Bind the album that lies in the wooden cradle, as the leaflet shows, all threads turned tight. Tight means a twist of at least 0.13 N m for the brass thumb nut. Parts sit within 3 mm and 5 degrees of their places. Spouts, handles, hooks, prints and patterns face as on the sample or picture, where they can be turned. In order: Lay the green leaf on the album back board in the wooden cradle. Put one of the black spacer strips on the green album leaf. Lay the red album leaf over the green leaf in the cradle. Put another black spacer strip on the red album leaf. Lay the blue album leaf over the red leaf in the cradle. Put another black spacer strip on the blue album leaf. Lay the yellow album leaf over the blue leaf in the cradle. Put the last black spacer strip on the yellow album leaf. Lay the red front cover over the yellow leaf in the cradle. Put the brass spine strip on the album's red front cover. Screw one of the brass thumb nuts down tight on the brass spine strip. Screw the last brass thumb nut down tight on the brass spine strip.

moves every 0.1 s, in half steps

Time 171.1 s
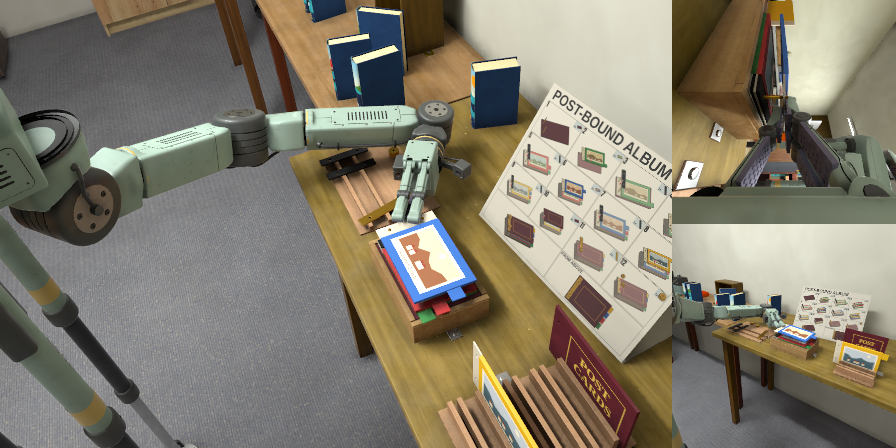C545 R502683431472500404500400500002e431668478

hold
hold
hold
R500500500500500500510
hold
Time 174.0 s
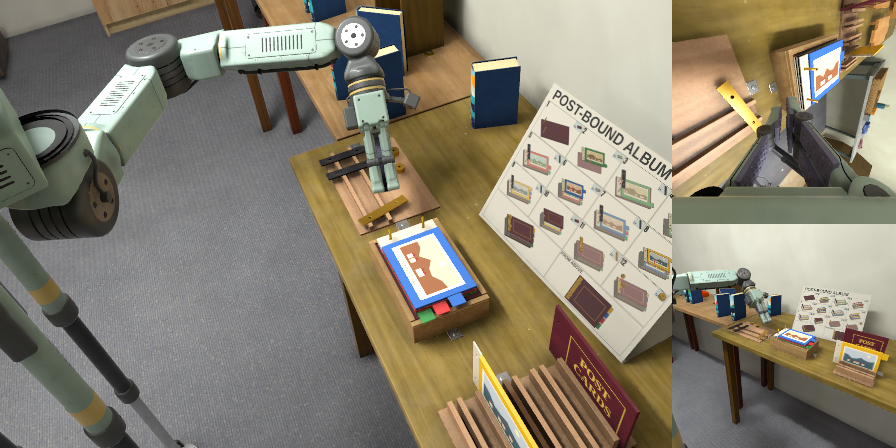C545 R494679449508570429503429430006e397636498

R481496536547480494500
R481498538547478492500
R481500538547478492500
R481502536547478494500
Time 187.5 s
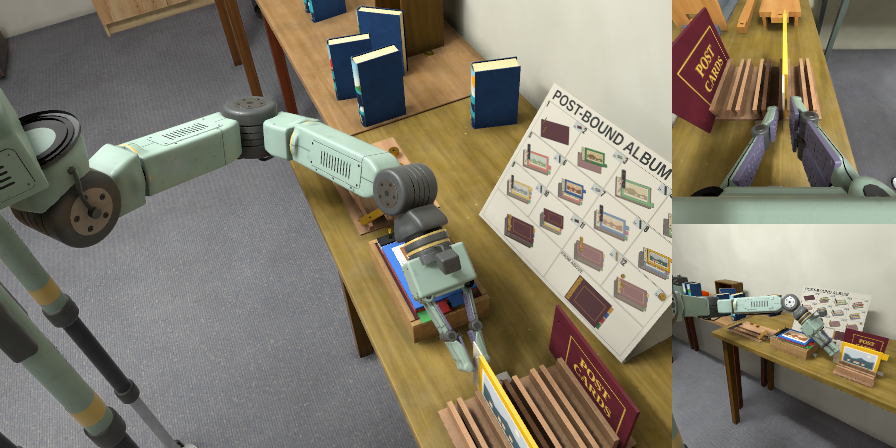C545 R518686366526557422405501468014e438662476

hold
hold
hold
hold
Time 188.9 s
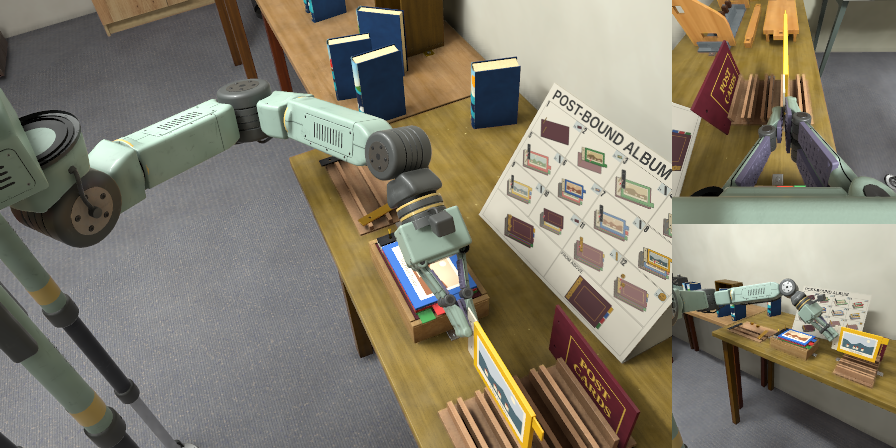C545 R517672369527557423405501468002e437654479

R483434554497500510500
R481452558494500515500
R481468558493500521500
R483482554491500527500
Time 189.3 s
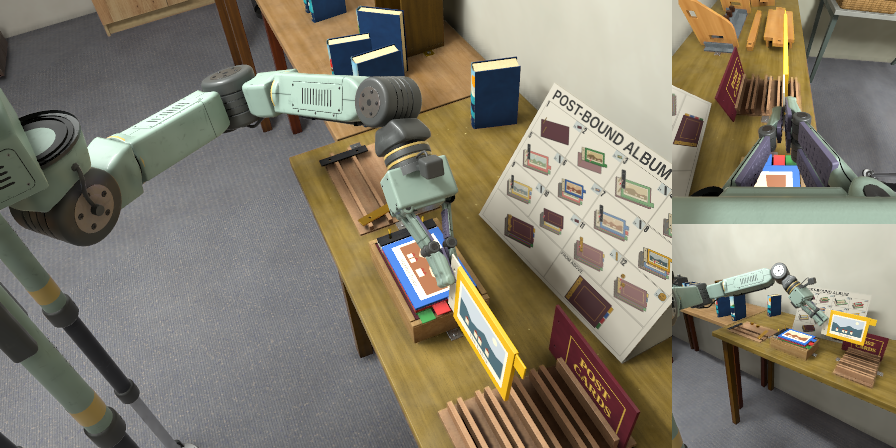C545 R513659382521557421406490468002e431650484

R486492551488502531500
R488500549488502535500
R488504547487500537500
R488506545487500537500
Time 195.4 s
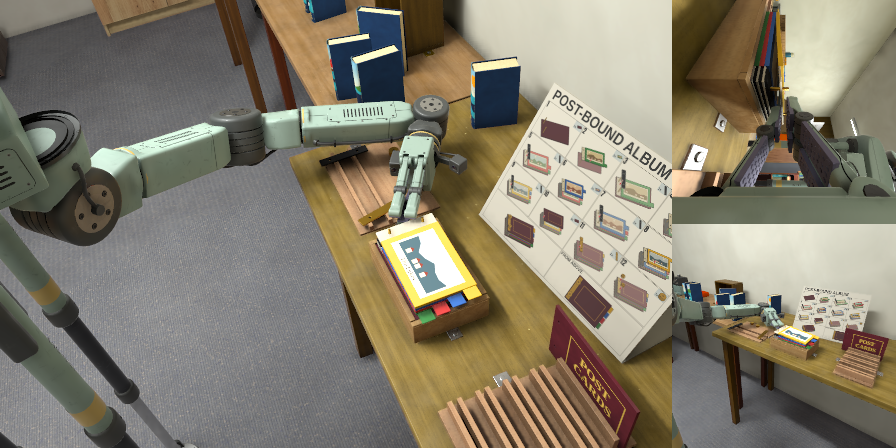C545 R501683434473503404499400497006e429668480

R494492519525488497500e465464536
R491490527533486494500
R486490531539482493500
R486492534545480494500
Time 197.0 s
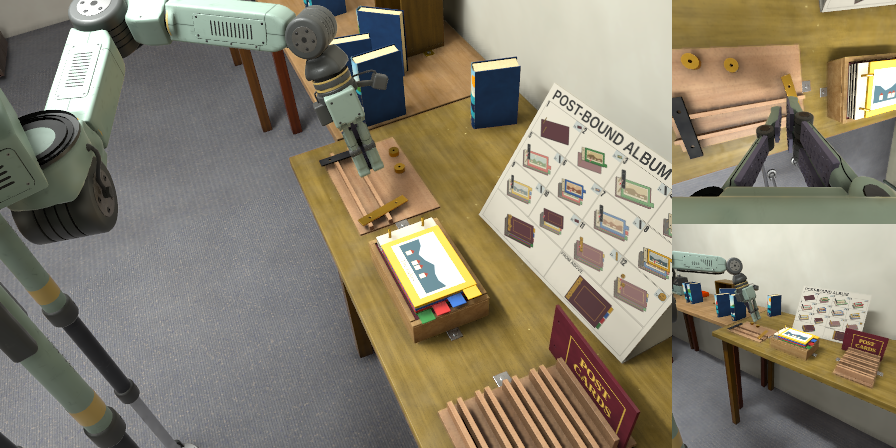C545 R488679462525593474518469407006e383613496

R484512532539482493500e486454486
R487514527533484494500e493486495
R492516519525488497500e500498500
R495512511516492498500e502492498
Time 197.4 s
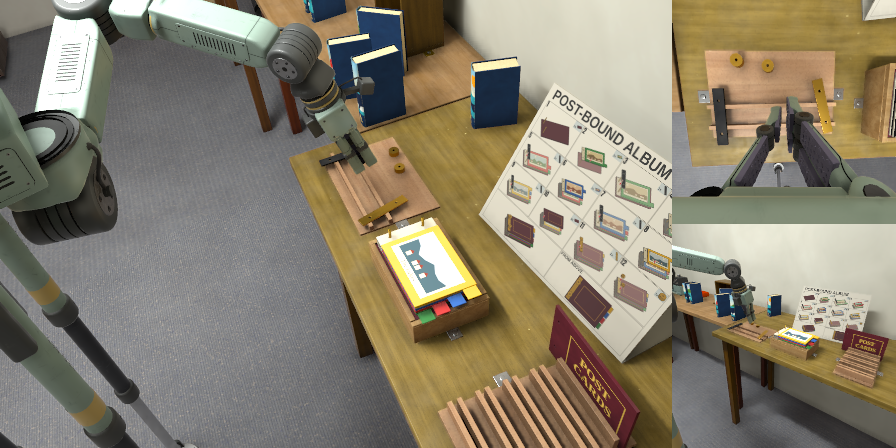C545 R484682469531595506530496405006e381607494

R497508506508496499500e504490497
Re502494498
R500502500502500500500
hold
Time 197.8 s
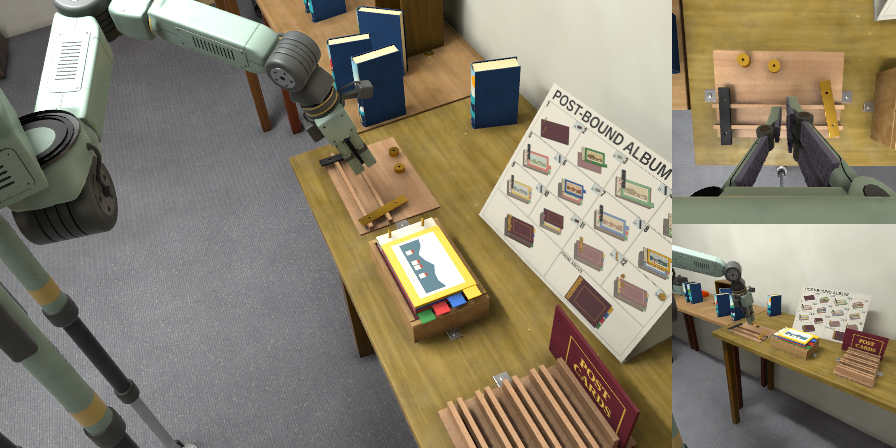C545 R484683470532594510532499405006e382605494

hold
hold
R498500504500500500521
R497500510
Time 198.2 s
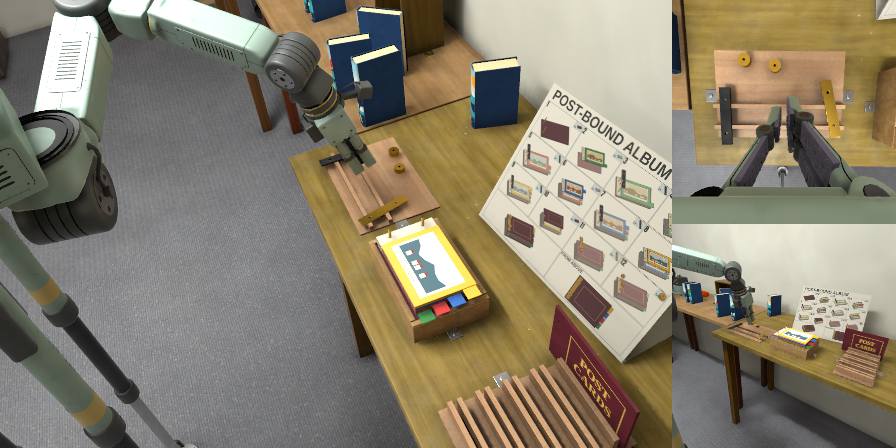C545 R484683470532594511532500405009e382605494

R491504527
R484508546500500502500
R475514569
R472520583
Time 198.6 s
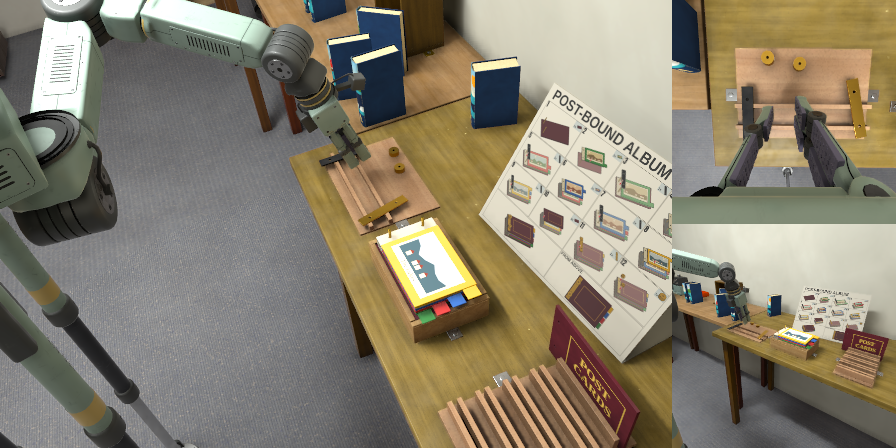C545 R480685482531595510532500405027e376607494

R472528577
R478534564
R485536538
R493532521
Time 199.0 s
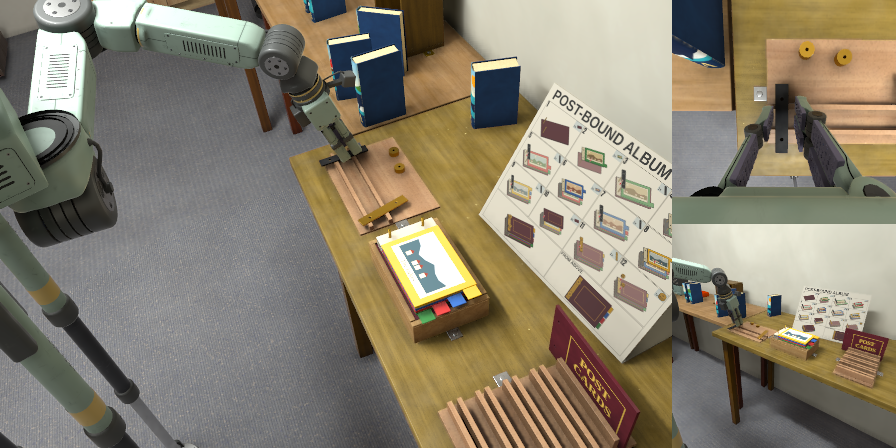C545 R476692493531595510532500405027e369613495

R497522508500500500500
R500514502
R500508500
hold
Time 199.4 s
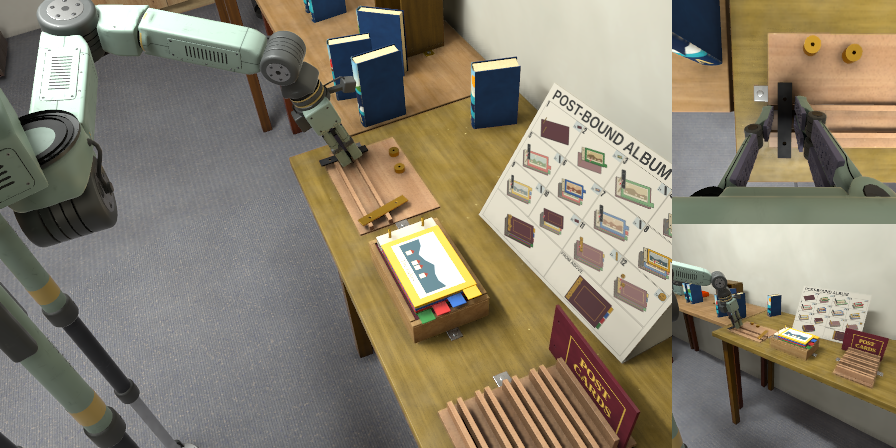C545 R476695494531595510532500405027e369615495

hold
R500500500500500500473
hold
hold
hold
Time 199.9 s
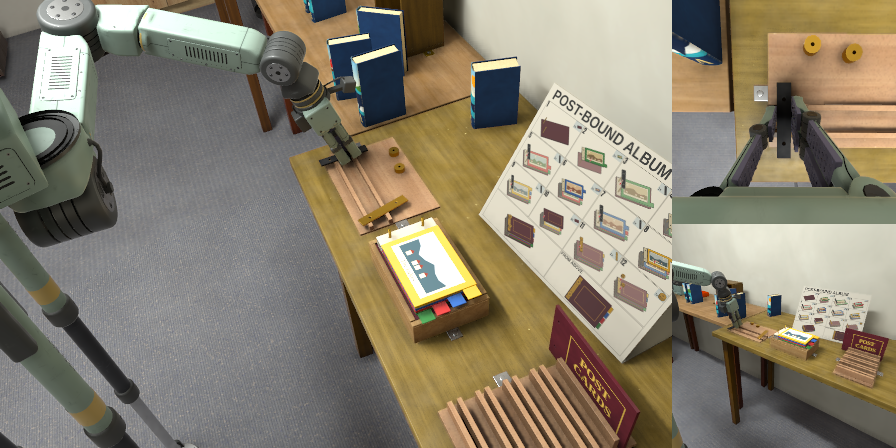C545 R476695494531595510532500405018e369615495

hold
hold
hold
R500490498
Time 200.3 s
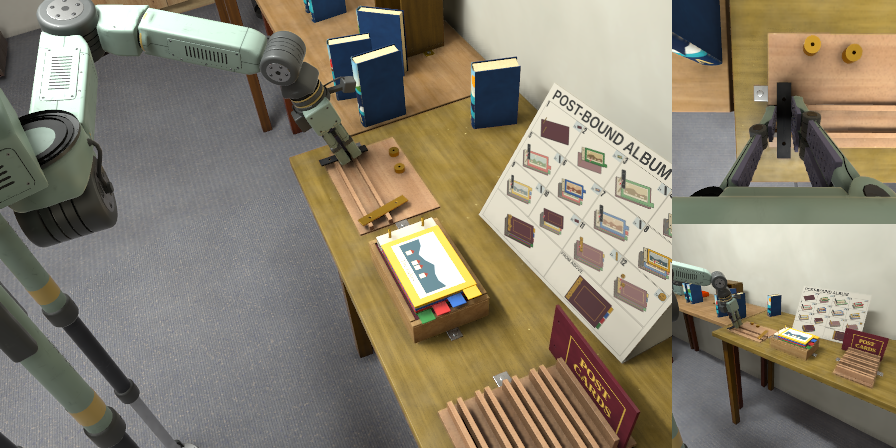C545 R476695494531595510532500405018e369615495

R503480494
R506464485
R509450473
R516438456
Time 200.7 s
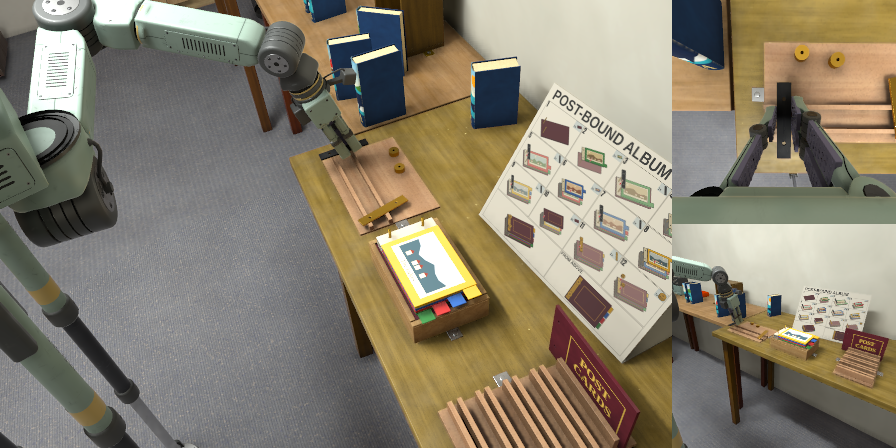C545 R477688491531595510532500405018e370611494

R522434440
R528444423e534484500
R531456411e548502506
R535468400e562496504
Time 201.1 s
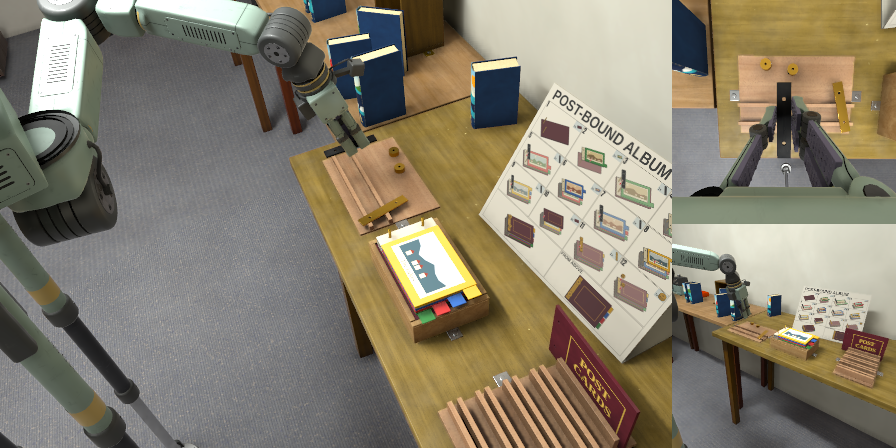C545 R482676475531595510532500405018e377606494

R535480398
R538490392e585500498
R537498396e591518499
R537504396e596514492
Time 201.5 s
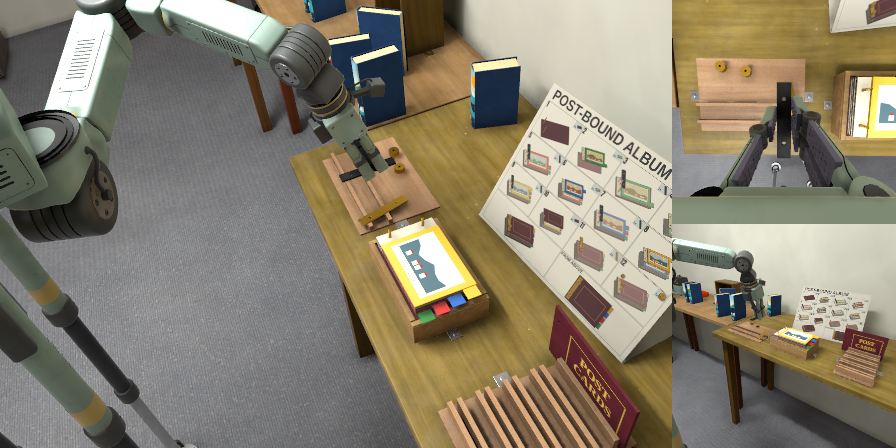C545 R490673452530595510532500405018e395606494

R532508403500502500500
R526508417
R523508432
R516508454
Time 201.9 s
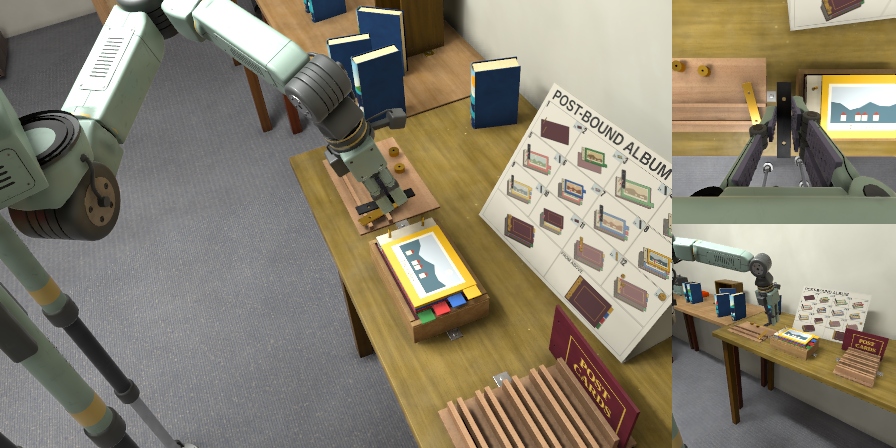C545 R495674436530595510531500405018e412605490

R509506473
R505502489
R502500496
hold
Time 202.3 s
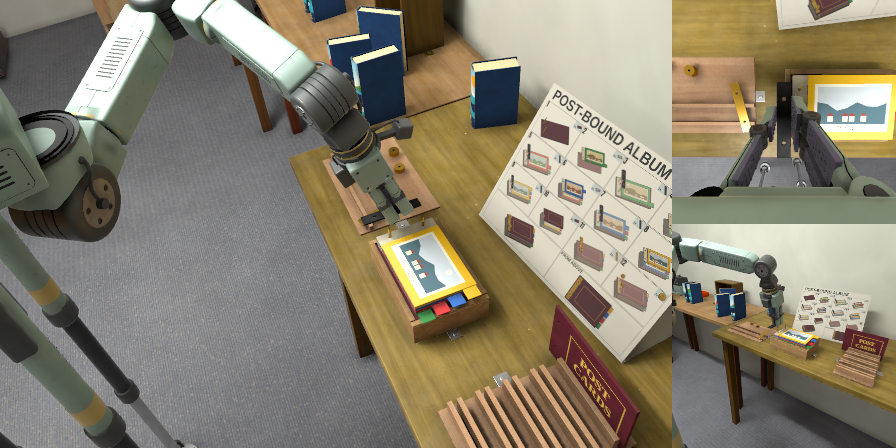C545 R497675431530595510531500405018e415605488

hold
hold
R504500497
R509502493
R516504488
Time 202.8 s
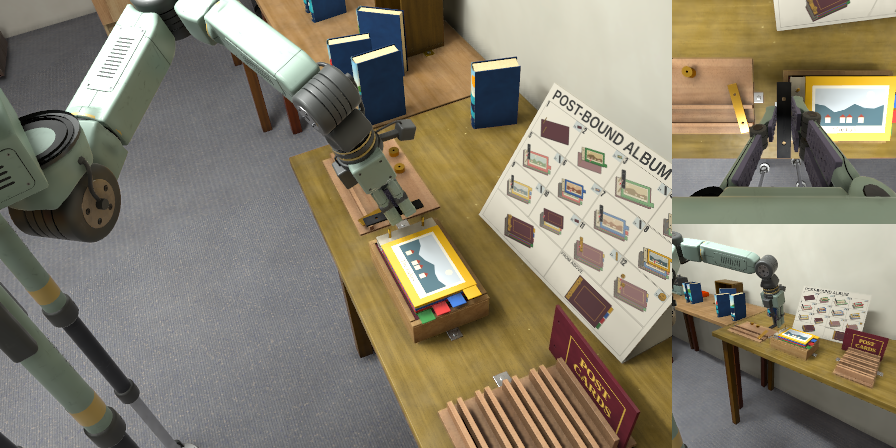C545 R498675430530595510531500405018e417605488

R522506483
R522506485
R518506488
R511506493
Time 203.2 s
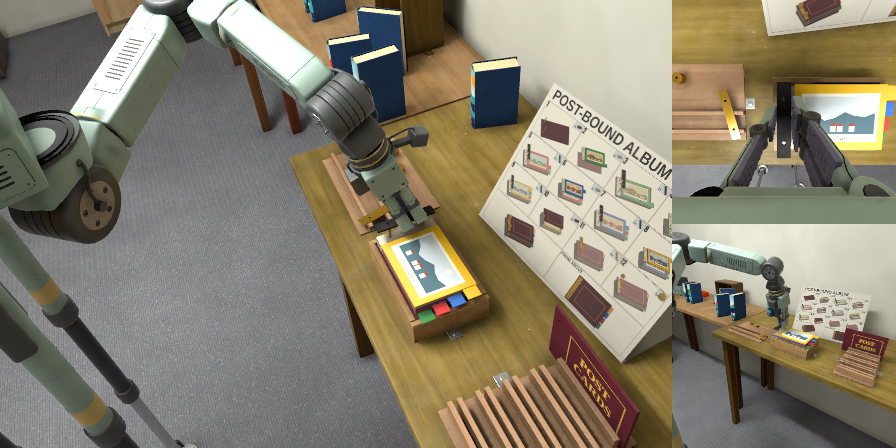C545 R503677427530595510531500405018e422606486

R505508495
R500508498
R500506500
R500506502
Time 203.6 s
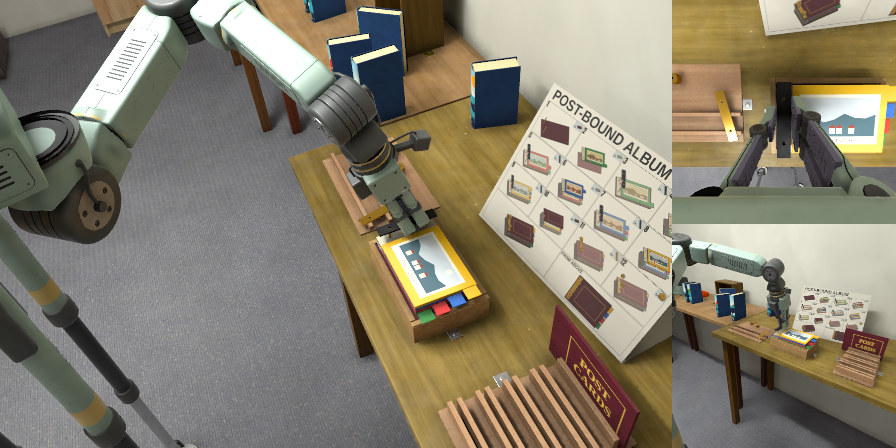C545 R503678426531595510531500405018e423606485

R500506500500498500500
R500508500
R500510500
hold
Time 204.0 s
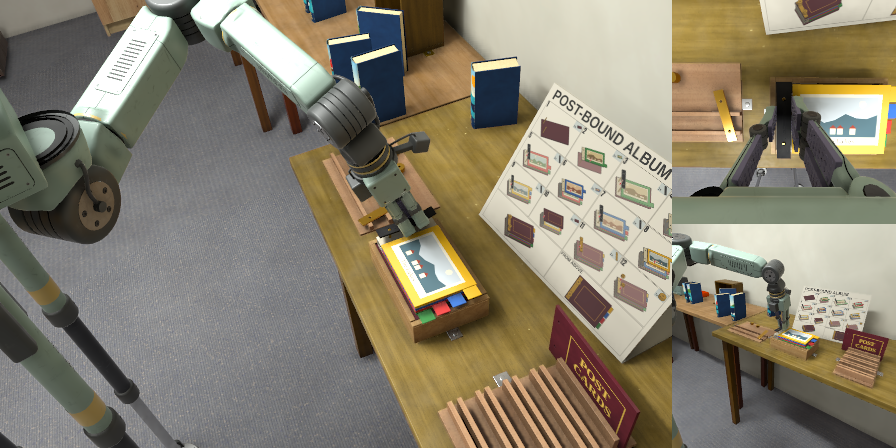C545 R503679426531595510532500405018e423606485

R500508502
hold
hold
hold
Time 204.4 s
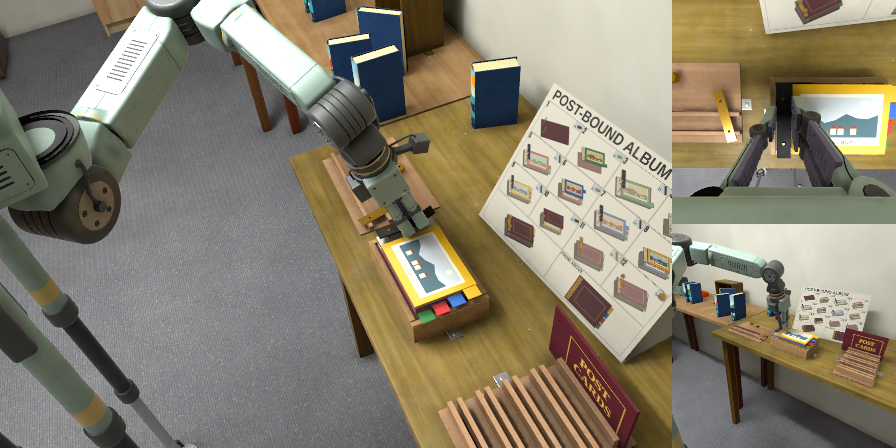C545 R503679426531595510532500405018e423607486

R502504502500500500510
R502504502500500500508
R500502500
hold
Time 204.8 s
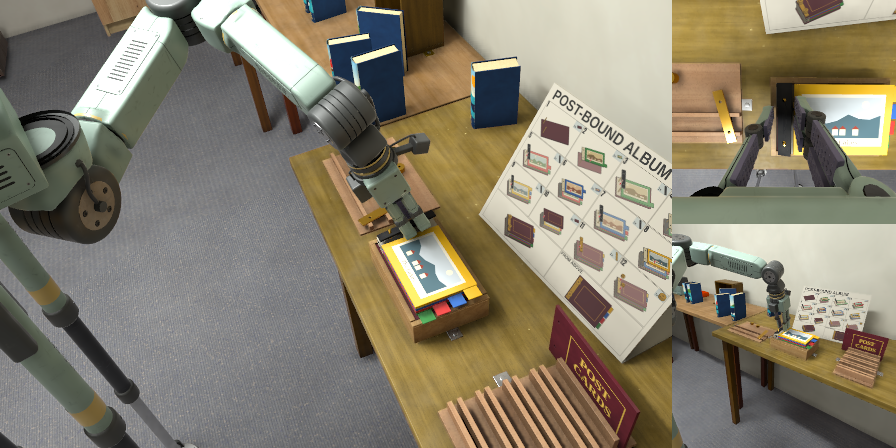C545 R503680427531594510532500405026e423607486

R500492500
R500478500
R500466500
R500460500
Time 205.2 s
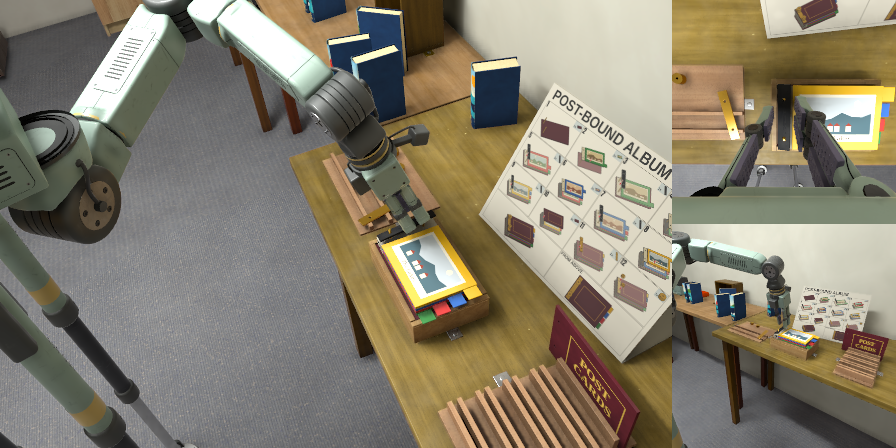C545 R503674426531594510532500405026e422605485

R500468500
R500484500
hold
hold
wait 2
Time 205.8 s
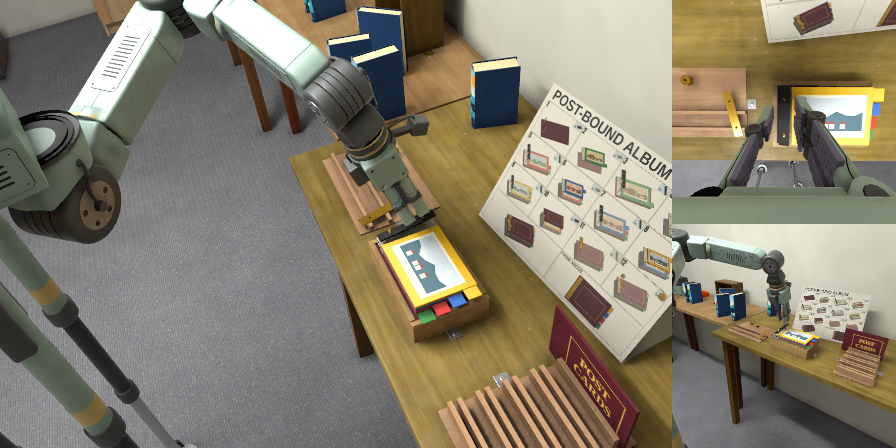C545 R503671426531595510532500405026e421603485

R500520500500500502497
R500540500
R502542500
R500530502
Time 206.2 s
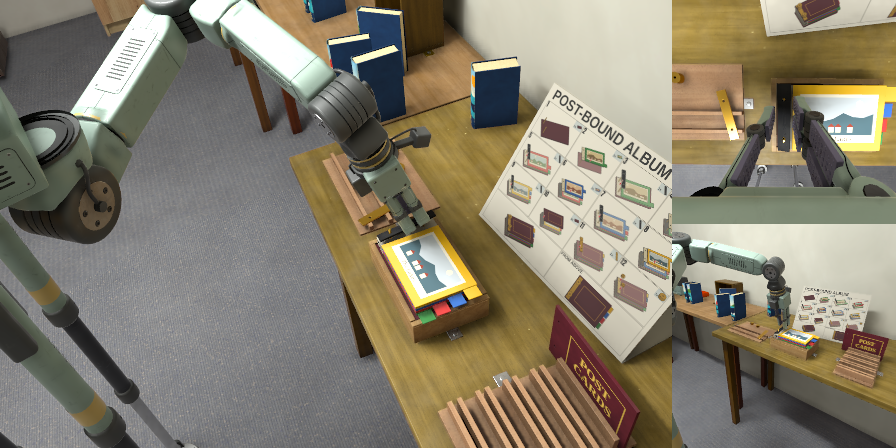C545 R503677427530595510532500405023e423606485

R498518502
hold
R500502504
hold
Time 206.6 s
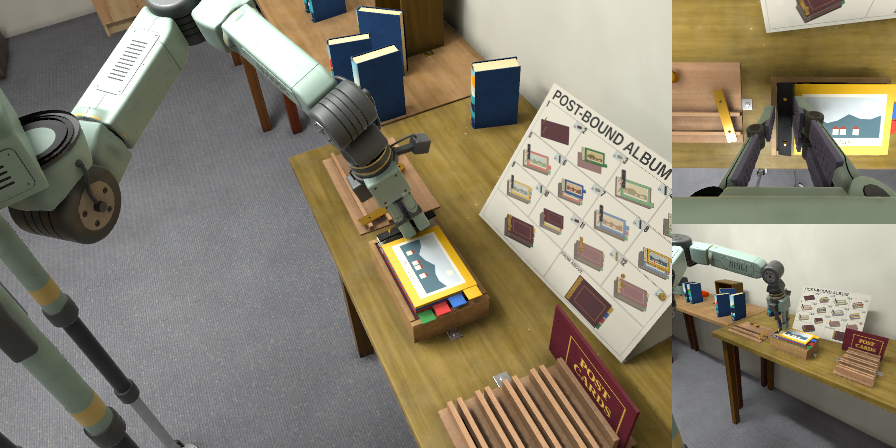C545 R503680427530595510532500405023e423607486

R500500500
R502500496
R503500494
R503500494
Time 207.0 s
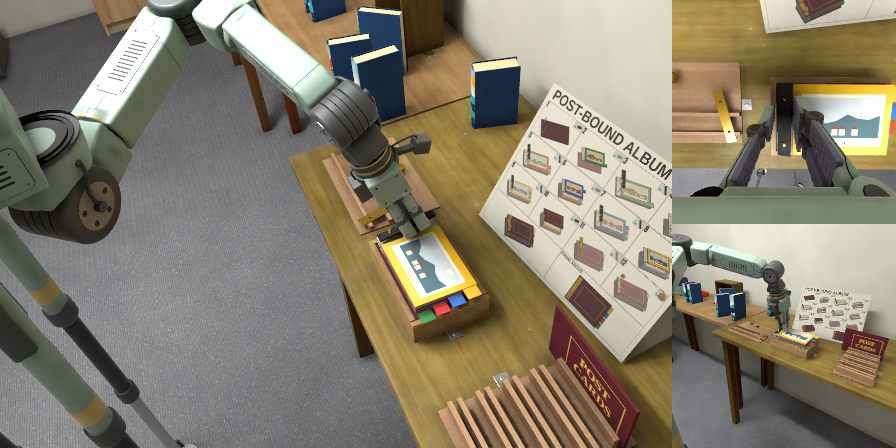C545 R503680426530595510532500405023e423607485

R500492498
R500482502
R498464502
R498452502
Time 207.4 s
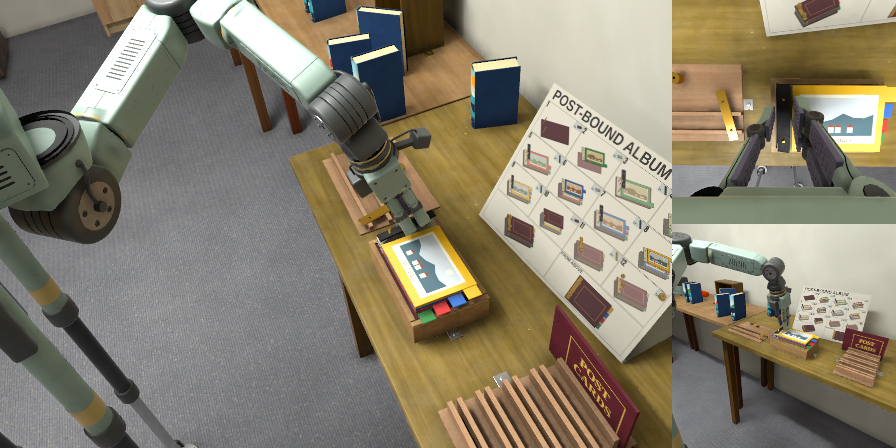C545 R503676426530595510532500405023e423605485

R500466502
R500488500
hold
R500500500
